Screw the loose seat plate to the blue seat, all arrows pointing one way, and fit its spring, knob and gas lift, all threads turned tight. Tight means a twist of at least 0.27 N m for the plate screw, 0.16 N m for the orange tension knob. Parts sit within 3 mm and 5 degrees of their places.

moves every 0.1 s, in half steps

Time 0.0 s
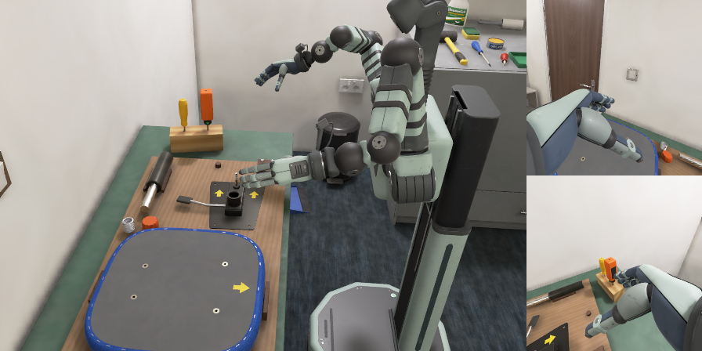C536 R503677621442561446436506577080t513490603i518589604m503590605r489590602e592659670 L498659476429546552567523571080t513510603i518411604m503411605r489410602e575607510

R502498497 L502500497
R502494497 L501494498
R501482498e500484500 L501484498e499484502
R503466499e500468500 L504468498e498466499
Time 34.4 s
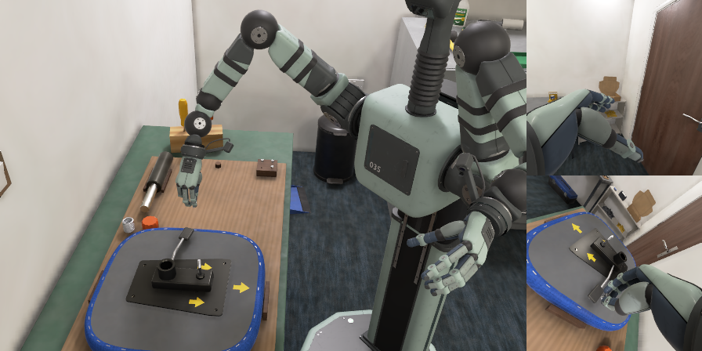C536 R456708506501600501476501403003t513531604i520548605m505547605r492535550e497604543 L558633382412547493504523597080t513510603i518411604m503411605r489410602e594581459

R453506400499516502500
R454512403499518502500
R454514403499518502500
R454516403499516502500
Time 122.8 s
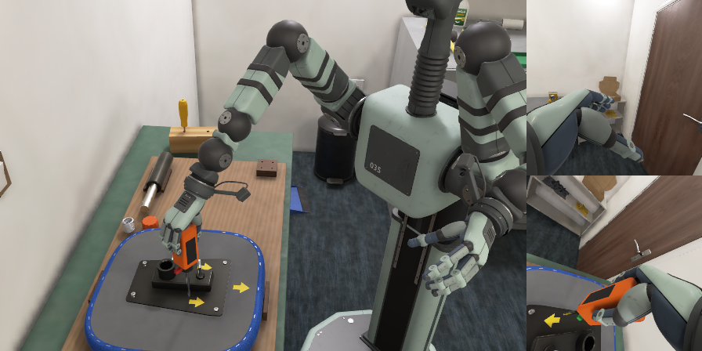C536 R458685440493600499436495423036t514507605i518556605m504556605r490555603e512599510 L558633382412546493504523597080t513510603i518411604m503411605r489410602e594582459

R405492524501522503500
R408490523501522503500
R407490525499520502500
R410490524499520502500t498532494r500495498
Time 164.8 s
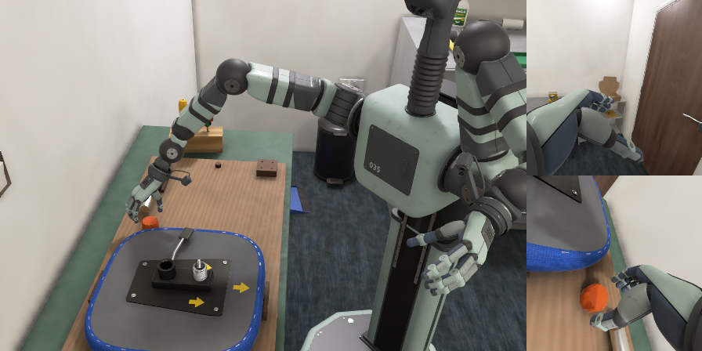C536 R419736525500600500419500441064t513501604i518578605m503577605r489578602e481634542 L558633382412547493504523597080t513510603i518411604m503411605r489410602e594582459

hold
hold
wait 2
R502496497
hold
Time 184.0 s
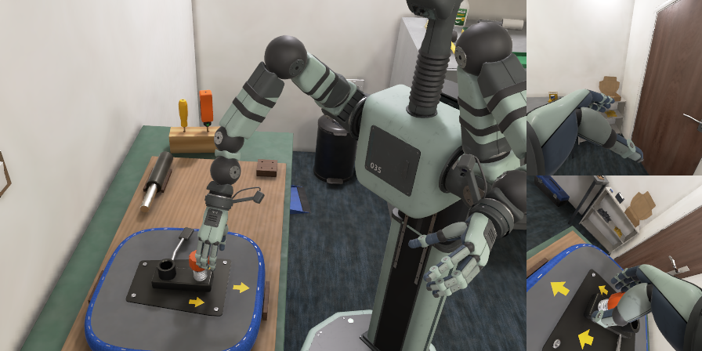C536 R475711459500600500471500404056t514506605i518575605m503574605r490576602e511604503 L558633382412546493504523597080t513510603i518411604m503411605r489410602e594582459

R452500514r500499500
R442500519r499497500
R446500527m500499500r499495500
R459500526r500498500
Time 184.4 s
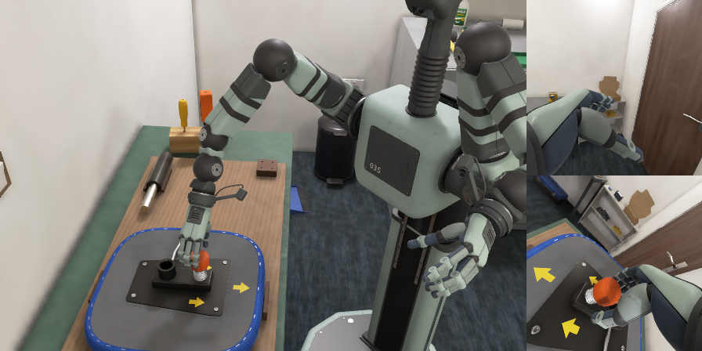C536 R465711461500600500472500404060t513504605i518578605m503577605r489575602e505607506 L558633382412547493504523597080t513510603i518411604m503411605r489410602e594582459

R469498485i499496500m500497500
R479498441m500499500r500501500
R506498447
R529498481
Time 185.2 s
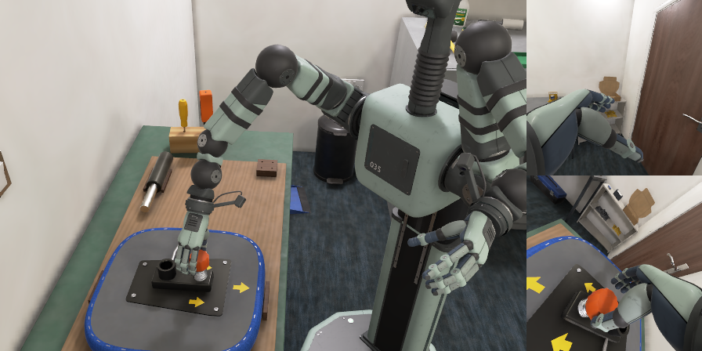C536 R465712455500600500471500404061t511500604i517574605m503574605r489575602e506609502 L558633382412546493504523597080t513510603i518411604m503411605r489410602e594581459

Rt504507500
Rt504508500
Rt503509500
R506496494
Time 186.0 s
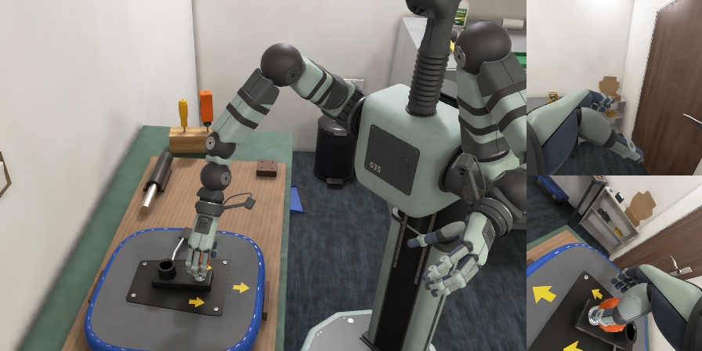C536 R472712455500600500472500404053t515509605i517574605m503574605r489575602e509608500 L558633382412547493504523597080t513510603i518411604m503411605r489410602e594581459

R529500548t499501500
R485498523t498495500
R452500514t498494500i500501500
R443500518r499497500
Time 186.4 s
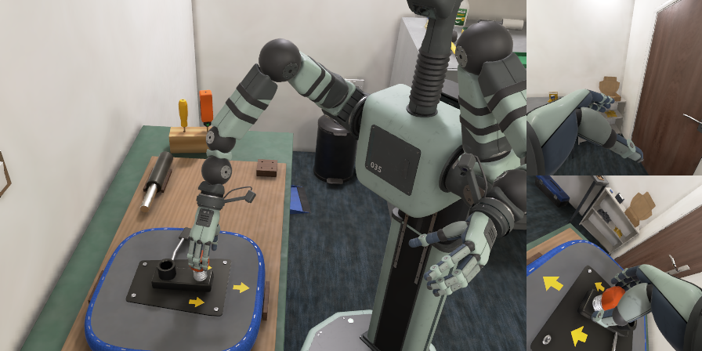C536 R471712460500600499473500404056t513506605i517574605m503575605r490578602e508607503 L558633382412546493504523597080t513510603i518411604m503411605r489410602e594581459

R449500526m500499500r499496500
R460500524r500499500
R470500483i500496501
R479498441
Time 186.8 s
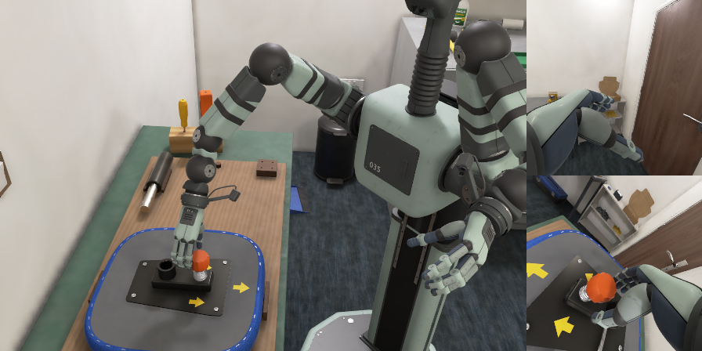C536 R461712459501600500472500404058t513505605i518575606m503575605r489575602e503610506 L558633383412546493504523597080t513510603i518411604m503411605r489410602e594581459

R506496447i500497500
R531498478
R544498484i500501500
R548498481t505506501i500501500
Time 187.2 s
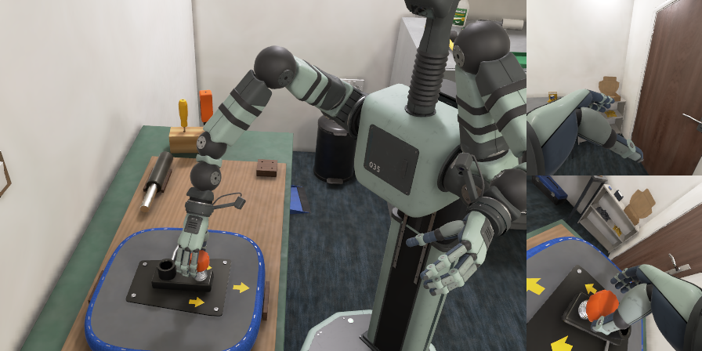C536 R466712454501600500472500404064t510497604i518574606m503575605r489575602e506610502 L558633383412547493504523597080t513510603i518411604m503411605r489410602e594581459

R560498511t506509501
R562498548t504509501
R529500548t501503500
R483498522t499499500
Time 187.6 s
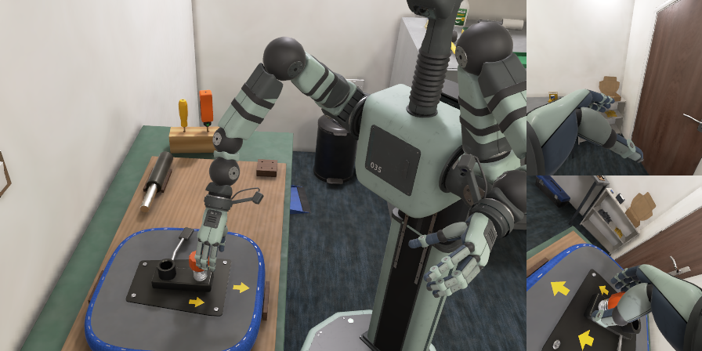C536 R475712459500600500472500404055t514506605i518574605m503575605r490576602e510605502 L558633382412546493504523597080t513510603i518411604m503411605r489410602e594581459

R452500514
R442500519
R448502528r499497500
R460500524
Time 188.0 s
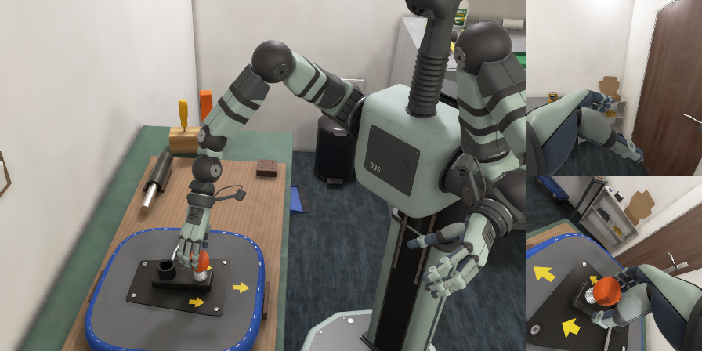C536 R464712462501600499473500404060t513505605i519579605m504576605r489575602e505608506 L558633382412547493504523597080t513510603i518411604m503411605r489410602e594581459

R470498483
R479498441i499494501
R506498447i499497500
R531500478i500499500
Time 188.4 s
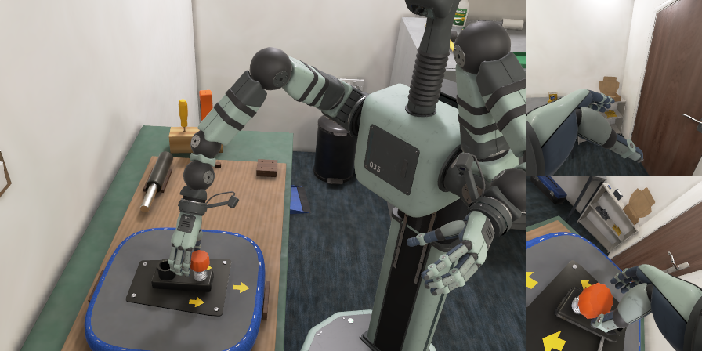C536 R461712455501600500472500404061t511500604i518574606m503575605r489575602e504611503 L558633383412546493504523597080t513510603i518411604m503411605r489410602e594581459

R544498484i500501500
R548496481t505506501i500501500
R560496511t505509501
R562500548t503509501
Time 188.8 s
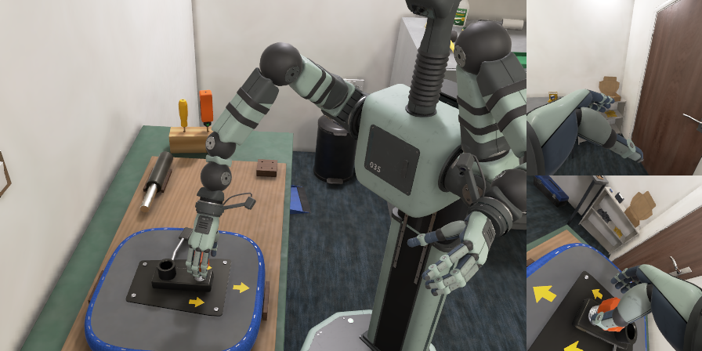C536 R473712456500600500472500404057t513504605i518574605m503575605r489575602e509608501 L558633382412546493504523597080t513510603i518411604m503411605r489410602e594581459

R529500548t501503500
R482498524t499499500
R452500514
R442500519
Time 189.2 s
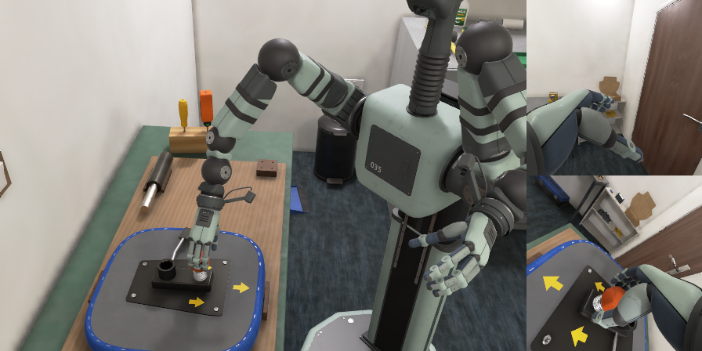C536 R469712460500600500473500404058t513505605i518574605m504576605r490577602e507607504 L558633382412546493504523597080t513510603i518411604m503411605r489410602e594581459

R449500526
R460500524
R469498482
R479498441i499494501
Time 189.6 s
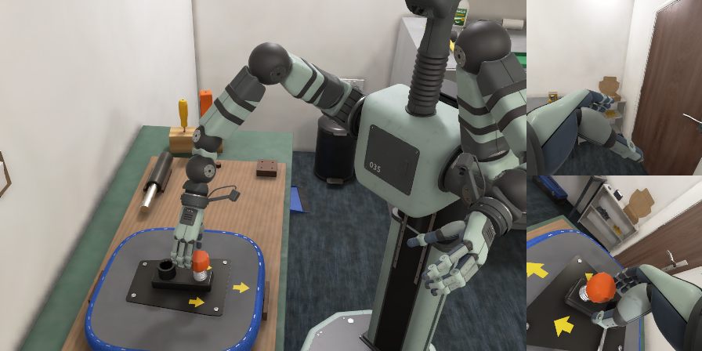C536 R462712461501600500472500404058t513505605i518577605m503575605r489575602e503610506 L558633382412546493504523597080t513510603i518411604m503411605r489410602e594581459

R506498447i500497500
R533500479i500499500
R544498484i500501500
R548496481t506506501i500501500
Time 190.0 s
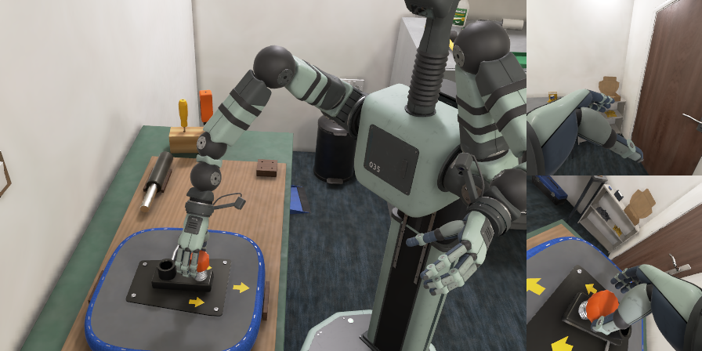C536 R466712454501600500472500404064t509497604i518574606m503575605r489575602e506610502 L558633383412546493504523597080t513510603i518411604m503411605r489410602e594581459

R559498512t506509501
R564500549t505509501e527470503
R529500548t501503500e509484508
R483498522t499499500
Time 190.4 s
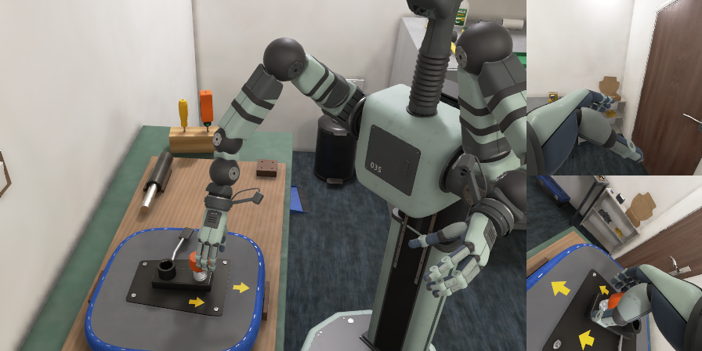C536 R475712459500600500472500404056t515506605i518574606m503575605r489576602e510605502 L558633382412546493504523597080t513510603i518411604m503411605r489410602e594581459

R451500513r500499500
R442500519
R448500528t499499500r499497500
R460500524
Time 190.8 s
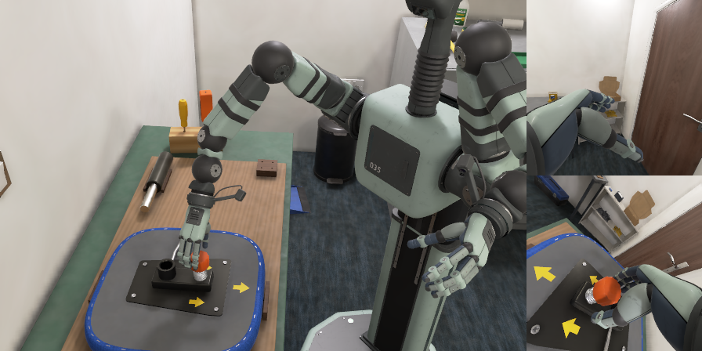C536 R464712462501600499473500404060t513504605i519579605m504576605r489575602e505608505 L558633382412547493504523597080t513510603i518411604m503411605r489410602e594581459

R469498482
R479498441i499494501
R506498447i500497500
R533500479i500499500
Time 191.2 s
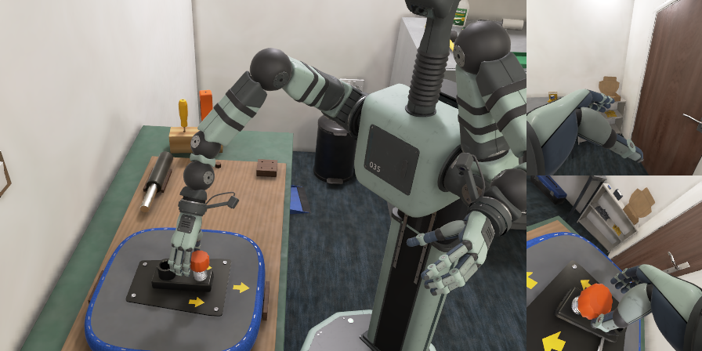C536 R462712455500600500472500404061t509500604i518574606m503575605r489575602e504612503 L558633382412547493504523597080t513510603i518411604m503411605r489410602e594581459

R544498484t502504500
R548496481t506506501i500501500
R563496510t509508501
R567498544t508510501
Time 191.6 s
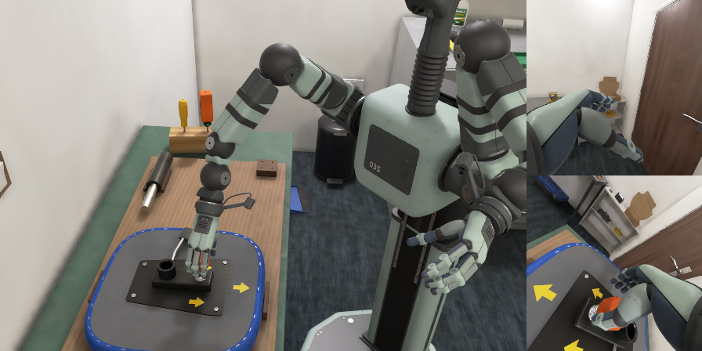C536 R471712455501600500472500404059t512503604i518574606m503575605r489575602e509608501 L558633383412546493504523597080t513510603i518411604m503411605r489410602e594581459

R530500546t502503500
R483500522t499499500
R451500513
R441500521
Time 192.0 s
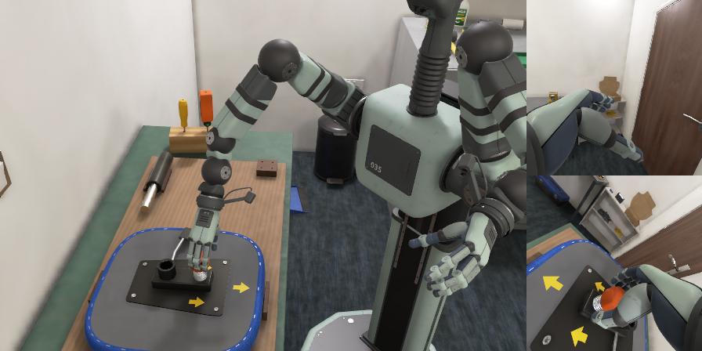C536 R469712460500600500473500404058t513505604i518574606m504576605r489576602e507607503 L558633382412546493504523597080t513510603i518411604m503411605r489410602e594581459

R451500527t499499500
R464500526
R489500505i499496500
R512498479i499493500
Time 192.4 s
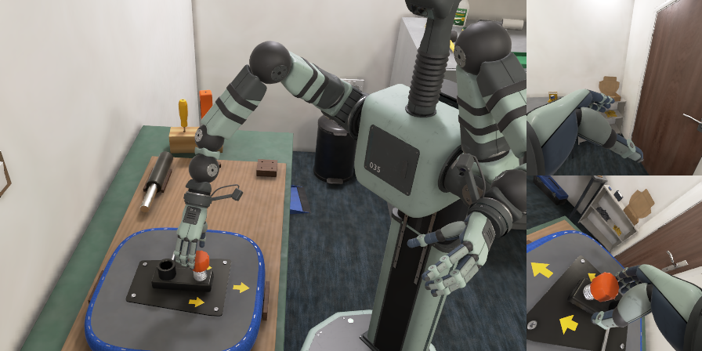C536 R463712462501600499472500404060t513504604i518580605m503575605r489575602e503609506 L558633382412546493504523597080t513510603i518411604m503411605r489410602e594581459

R524498468i499493500
R520498470i499495500
R510498485i500500501
Ri500502500
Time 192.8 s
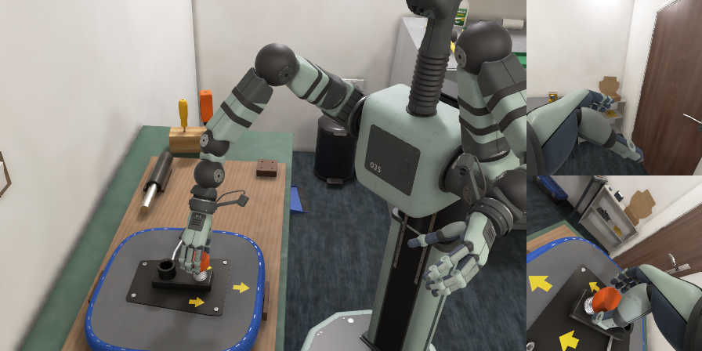C536 R467712457500600500472500404057t513504605i517573605m503575605r489575602e506609503 L558633382412546493504523597080t513510603i518411604m503411605r489410602e594581459

hold
hold
hold
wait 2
R500500500
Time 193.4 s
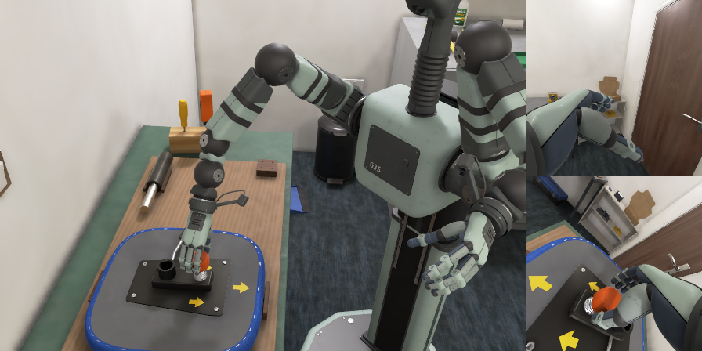C536 R467712457500600500472500404058t513504605i517575605m503575605r489575602e506609503 L558633382412546493504523597080t513510603i518411604m503411605r489410602e594581459

hold
hold
hold
R502498504
R503498507t500502500i500497500m500498500r500498500
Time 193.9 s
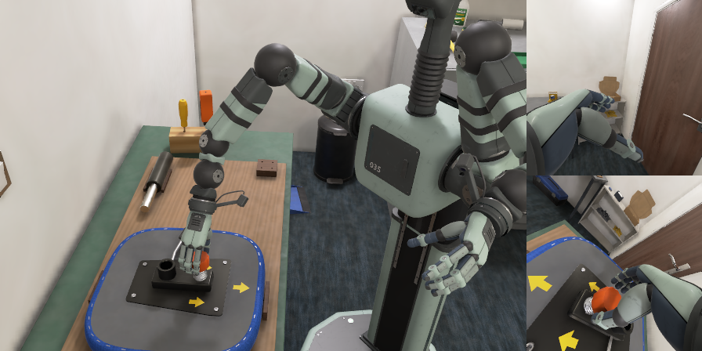C536 R466713457501600500472500404058t513504605i517575605m503575605r489575602e506609503 L558633382412546493504523597080t513510603i518411604m503411605r489410602e594581459

R501498506t500505500i500494500m500495500r500495500
Ri500494500m500495500r500495500
Rt500505500i500494500m500495500r500495500
Rt500504500i500495500m500495500r500495500
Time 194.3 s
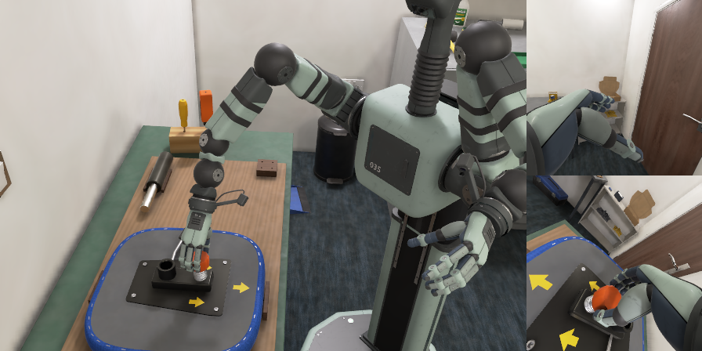C536 R466712458500600500472500404047t513509605i517568605m504569605r489569602e506609503 L558633382412546493504523597080t513510603i518411604m503411605r489410602e594581459

Rt500504500i500495500m500495500r500495500
Rt500499500i500495500m500495500r500495500
R502498501t500499500i500496500m500495500r500495500
Rt500501500i500501500m500499500r500495500
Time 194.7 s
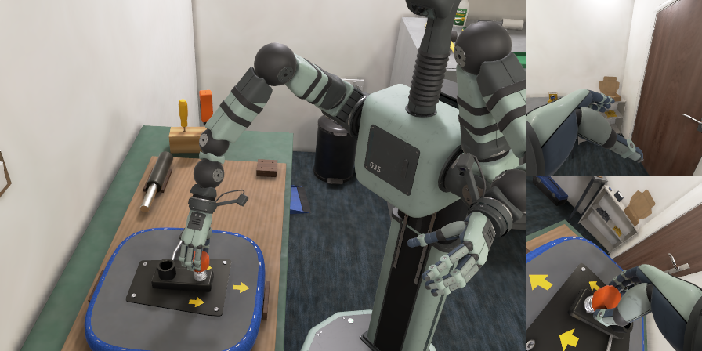C536 R466712457500600500472500404042t513509605i517563605m504565606r489564602e506609503 L558633382412546493504523597080t513510603i518411604m503411605r489410602e594581459

Rt501513499i500496500m500498499r500496500
Rt501524496i500490498m500495498
Rt502530493i500485497m500492498
R502498501500502500500t502528493m500491497
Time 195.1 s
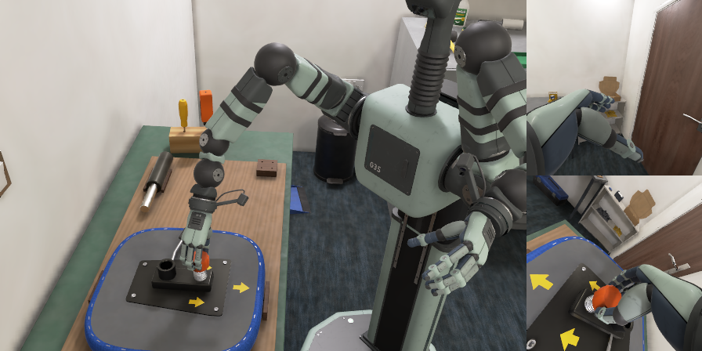C536 R467712458501600500472500404038t513513604i518562605m503565605r489560602e506609503 L558633382412546493504523597080t513510603i518411604m503411605r489410602e594581459

R500498500500516500500t502529492i499483496m500488497r501496499
R498498499499530502500r501495499
R498498499499536502500t501526494i499486497
R498496499500538500500t502529492i499485496
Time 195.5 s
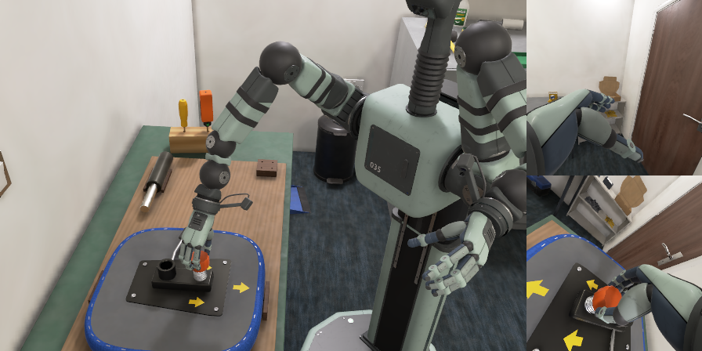C536 R467713457500600500456500410037t512513605i518561605m503564605r490559602e509607501 L558633382412546493504523597080t513510603i518411604m503411605r489410602e594581459

R497498501500540500500
R497498501497538501500t504530492
R499496502499530502500i499486496
R498496503500520500500
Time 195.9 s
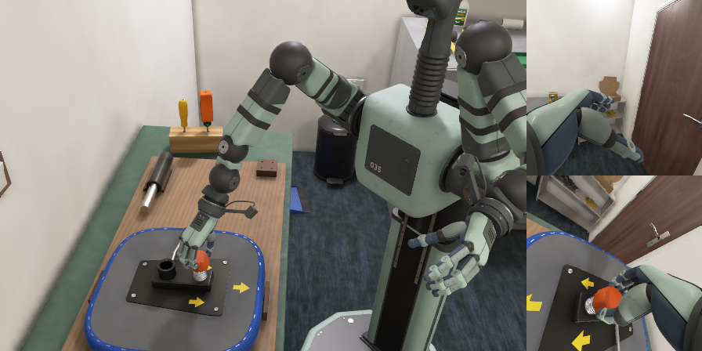C536 R466713457500600500436500424037t510512605i518560605m504564605r490560602e514606498 L558633382412546493504523597080t513510603i518411604m503411605r489410602e594581459

R501500503500494500500t507530492r500495499
hold
hold
hold
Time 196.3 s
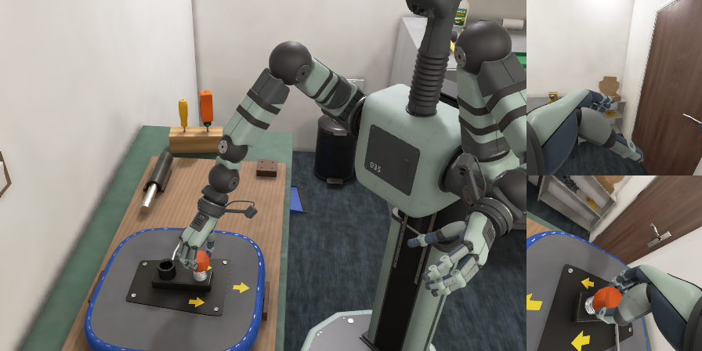C536 R466713457500600500438500422037t512512605i518560605m503564605r489559602e514606498 L558633382412546493504523597080t513510603i518411604m503411605r489410602e594581459

hold
Rt503519496i499492498m500494498r500497499
Rt501503500i500499500m500499500r500499500
Rt500499500i500501500m500501500r500501500
hold
Rt499500500i500501500m500501500r500501500
